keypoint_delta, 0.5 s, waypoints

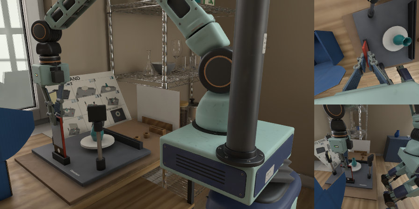R -339 261 796, -1 100 1, 67 0 75, 8. Base. Camera 1189, 0 26 97, 100 1 0

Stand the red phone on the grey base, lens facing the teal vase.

R500513500505500506494500494
